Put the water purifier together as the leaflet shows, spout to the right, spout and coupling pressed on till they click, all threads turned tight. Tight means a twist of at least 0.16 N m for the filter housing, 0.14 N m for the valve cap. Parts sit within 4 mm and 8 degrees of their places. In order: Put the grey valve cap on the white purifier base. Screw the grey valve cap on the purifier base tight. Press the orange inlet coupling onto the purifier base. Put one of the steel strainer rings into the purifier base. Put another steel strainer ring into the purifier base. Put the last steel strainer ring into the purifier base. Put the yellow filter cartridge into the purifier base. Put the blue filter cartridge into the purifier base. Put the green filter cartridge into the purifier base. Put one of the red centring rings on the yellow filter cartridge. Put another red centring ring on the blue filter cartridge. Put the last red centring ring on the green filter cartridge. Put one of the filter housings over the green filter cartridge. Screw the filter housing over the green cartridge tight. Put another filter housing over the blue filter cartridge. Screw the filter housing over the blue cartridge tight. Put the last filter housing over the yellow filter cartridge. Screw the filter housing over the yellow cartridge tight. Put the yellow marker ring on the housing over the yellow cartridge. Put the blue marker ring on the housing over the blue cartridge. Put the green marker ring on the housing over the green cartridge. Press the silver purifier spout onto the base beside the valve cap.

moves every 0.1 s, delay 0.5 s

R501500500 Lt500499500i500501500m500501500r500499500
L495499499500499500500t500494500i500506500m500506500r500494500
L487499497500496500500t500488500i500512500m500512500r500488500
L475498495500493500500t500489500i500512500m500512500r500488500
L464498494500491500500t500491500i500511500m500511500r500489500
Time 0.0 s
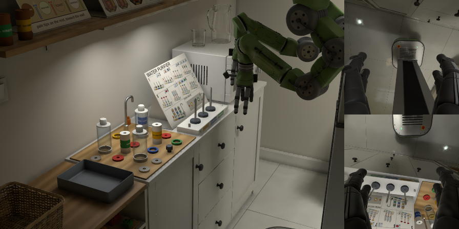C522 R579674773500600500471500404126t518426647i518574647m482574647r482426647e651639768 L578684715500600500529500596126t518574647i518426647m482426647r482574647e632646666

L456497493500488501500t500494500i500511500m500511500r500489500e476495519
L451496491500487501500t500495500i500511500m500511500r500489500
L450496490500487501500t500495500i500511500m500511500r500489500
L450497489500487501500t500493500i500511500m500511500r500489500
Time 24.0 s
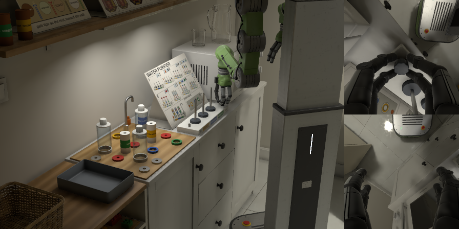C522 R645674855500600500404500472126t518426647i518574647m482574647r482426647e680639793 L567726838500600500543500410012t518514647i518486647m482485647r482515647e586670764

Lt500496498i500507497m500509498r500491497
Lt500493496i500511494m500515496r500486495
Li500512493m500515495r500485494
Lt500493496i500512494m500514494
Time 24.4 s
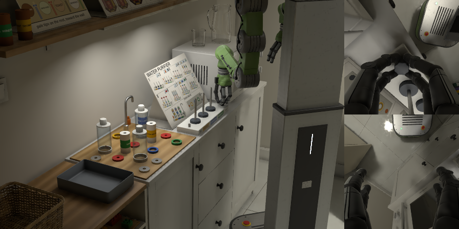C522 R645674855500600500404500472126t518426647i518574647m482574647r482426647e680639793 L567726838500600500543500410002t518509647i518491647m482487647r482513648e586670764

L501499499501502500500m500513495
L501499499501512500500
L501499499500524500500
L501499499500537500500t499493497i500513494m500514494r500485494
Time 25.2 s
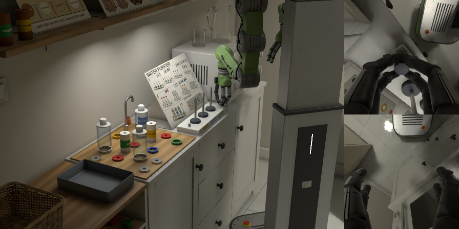C522 R644674855500600500404500472126t518426647i518574647m482574647r482426647e680639793 L567726838500600500520500402000t519506646i518494646m482490646r482511647e586670764

L501499499500553500500
L501499499500552500500
L500499499500552500500t499490495i500516492m500516492r500482492
L500499499500552500500
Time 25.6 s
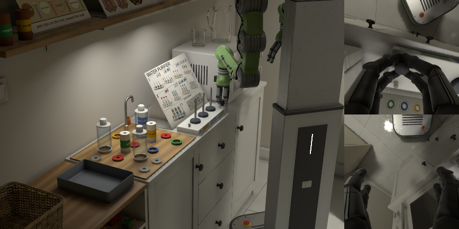C522 R645674855500600500404500472126t518426647i518574647m482574647r482426647e680639793 L567727838500600500447500415000t519506646i518494646m482491646r482511647e586670763

L500499500500552500500
L501499500500552500500
L501498500500552501500
L501499500500553501500
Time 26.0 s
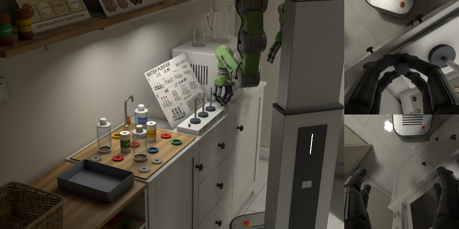C522 R645674855500600500404500472126t518426647i518574647m482574647r482426647e680639793 L567727838500600500403500477000t519506646i518494646m482492646r482510647e586669763

L501499500500552500500
L501498500500552500500
L501498500500552500500
L501499500501552500500
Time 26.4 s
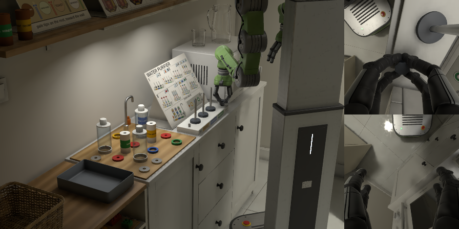C522 R644674855500600500404500472126t518426647i518574647m482574647r482426647e680639793 L567727838500600500410500543000t519506646i518494646m482493646r482510647e586669764

L502499500501553500500
L502498500500553500500
L502499500500552500500
L502499500500552500500
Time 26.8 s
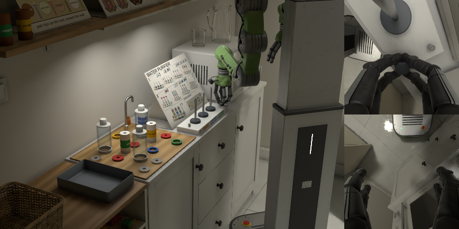C522 R644674855500600500404500472126t518426647i518574647m482574647r482426647e680639793 L567727838500600499475501597000t519506646i518494646m482492646r482510647e586668764

L502498500500552500500
L503498500501552500500
L503499500501553500500
L502499499500553500500
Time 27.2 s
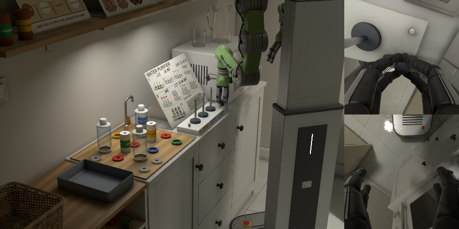C522 R644674855500600500404500472126t518426647i518574647m482574647r482426647e680639793 L566727838500600500550500587000t519505646i518494646m482492646r482509647e586667764

L502498499500551500500
L502499499500543500500
L502499499500531500500
L502498499500517500500
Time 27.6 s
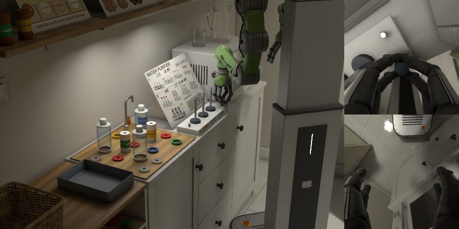C522 R644674855500600500404500472126t518426647i518574647m482574647r482426647e680639793 L566727838500600500596500526000t519505645i518493646m482492646r482509646e586666763

L502498499500506500500
hold
hold
Lt499493496i500514493m500513493r500486493
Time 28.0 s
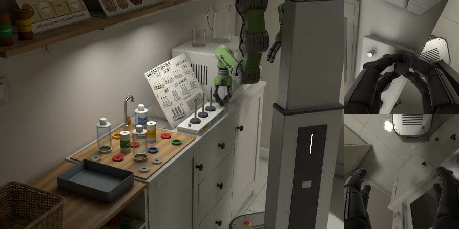C522 R644674855500600500404500472126t518426647i518574647m482574647r482426647e680639793 L567727838500600500596500471000t519505645i518493646m482492646r482509646e586665763

Lt499501499i500504497m500504497r500495497
Lt499511501i500492500m500493500r500506500
Lt499514501i500488500m500490500r500510500
Lt499514502i500487501m500489501r500511501
Lt500506501i500489501m500491501
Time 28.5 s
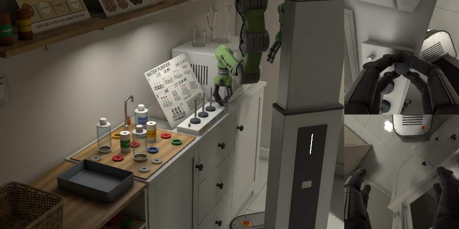C522 R644674855500600500404500472126t518426647i518574647m482574647r482426647e680639793 L567727838499600500595500469000t519505645i518493646m482492646r482509646e586665763

Lt500501500i500496500m500497500r500503500
Li500500499
L500500499500494500500i500502500m500502500r500499500
L500500499500482500500
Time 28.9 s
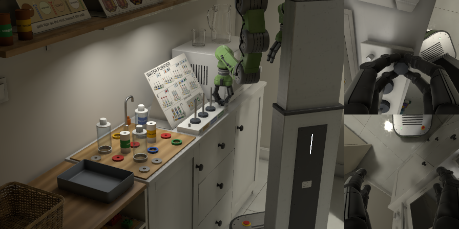C522 R645674855500600500404500472126t518426647i518574647m482574647r482426647e680639793 L567726838500600500595500469020t518519647i518483646m482483646r482517646e586665763

L500500499500469500500
L500499499501457500500
L501499499501451500500
L501499499500449500500
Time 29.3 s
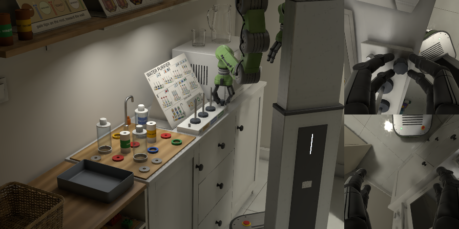C522 R645674855500600500404500472126t518426647i518574647m482574647r482426647e680639793 L567726838500600500596500472024t518520647i518480646m482480646r482520647e586665763

L500500499500448500500
L500500500500448500500
L500500499500448500500
L501499499500448500500
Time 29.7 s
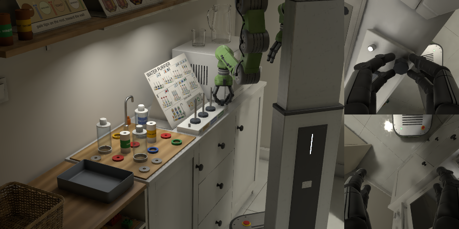C522 R645674855500600500404500472126t518426647i518574647m482574647r482426647e680639793 L567726838500600500598500521024t518520647i518480647m482481647r482519647e586666763

L501499499500448500500
L500499499500448500500
L500500499500448500500
L500500499500448500500
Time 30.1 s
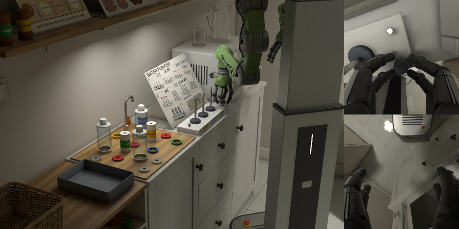C522 R645674855500600500404500472126t518426647i518574647m482574647r482426647e680639793 L567727838500600500547500588023t518520647i518480647m482481647r482519647e586667764

L501499499500448500500
L500499499500448500500
L500500499500448500500
L500500499500448500500
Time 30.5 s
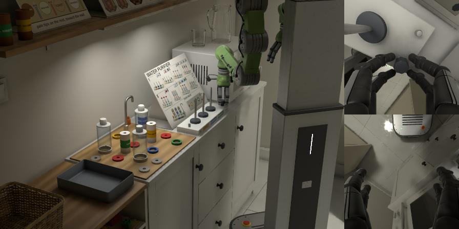C522 R645674855500600500404500472126t518426647i518574647m482574647r482426647e680639793 L567726838500600500481500598023t518520647i518480647m482481647r482519647e586668764

L501499500500448500500
L501499499500448500500
L500499499500448500500
L500500499500447500500
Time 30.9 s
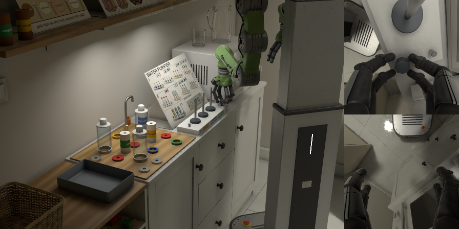C522 R645674855500600500404500472126t518426647i518574647m482574647r482426647e680639793 L567727838500600500418500557023t518520647i518480647m482481647r482519647e586668764

L500500500500448500500
L500499499500448500500
L500499499500448500500
L501499499500448500500
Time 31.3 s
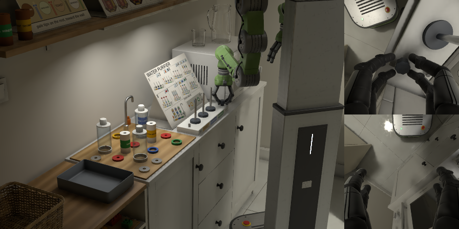C522 R645674855500600500404500472126t518426647i518574647m482574647r482426647e680639793 L567726838500600500401500483023t518520647i518480647m482481647r482519647e586669764

L501500499500448500500
L500500499500448500500
L500499499501453500500t500495500i500506500m500505500r500495500
L500499499501462500500
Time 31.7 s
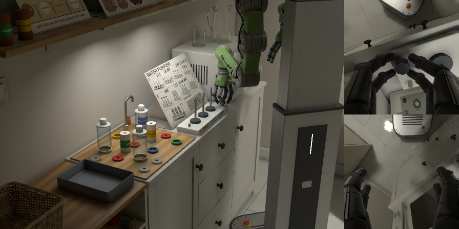C522 R645674855500600500404500472126t518426647i518574647m482574647r482426647e680639793 L567726838500600500450500413023t518520647i518480647m482481647r482519647e586669764

L501500499500476500500t500495500i500506500m500505500r500494500
L501499499500490500500t500495500i500506500m500505500r500494500
L500499499t500495500i500506500m500505500r500494500
L500499499500500500500t500495500i500506500m500500499r500499500
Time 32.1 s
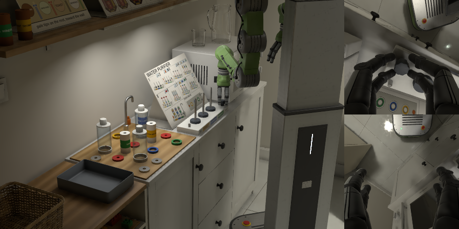C522 R645674855500600500404500472126t518426647i518574647m482574647r482426647e680639793 L567726838500600500515500401023t518520647i518481647m482481647r482519647e586670764

Lt500495500i500506499m500499499r500500499
Lt500495500i500506499
Lt500497498i500507497m500508498r500491497
Lt500495496i500511494m500513496r500486495
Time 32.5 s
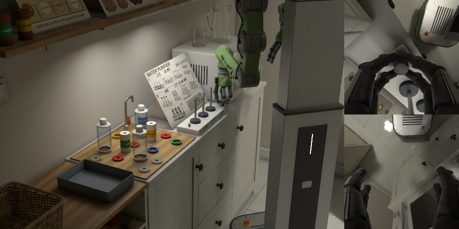C522 R645674855500600500404500472126t518426647i518574647m482574647r482426647e680639793 L567726838500600500543500410009t518513647i518488647m482486647r482513647e586670764

Lt500494496i500512493m500514495r500486494
hold
Lt500495498i500510495r500487495
L501499499500506500500
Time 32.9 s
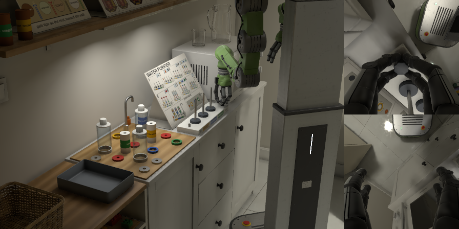C522 R645674855500600500404500472126t518426647i518574647m482574647r482426647e680639793 L567726838500600500543500410000t518507647i518492647m482486646r482512647e586670764

L501499499500518500500
L500499499500531500500
L500499499500543500500
L501499499500550500500i500511495m500512495r500486494
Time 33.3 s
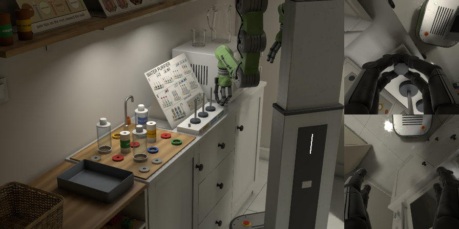C522 R645674855500600500404500472126t518426647i518574647m482574647r482426647e680639793 L567727838500600500543500410000t519507645i518494646m482488646r482510646e586670764

L501499500500552500500t500494497i500513494m500513494r500485493
L501499500500552500500t500493496i500514493m500515493r500483492
L501499500500552500500t500492496i500515493m500515493r500482492
L501499500500552499500
